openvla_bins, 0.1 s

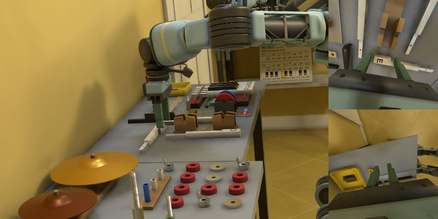R 218 -194 2025, 10 96 26, 97 -3 -26, 23. L -3 31 1574, 11 96 26, -24 28 -93, 62. Base. Camera 468, -11 -96 -26

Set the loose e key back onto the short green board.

128 128 128 128 128 128 53 128 132 129 128 128 128 144 128 128 128
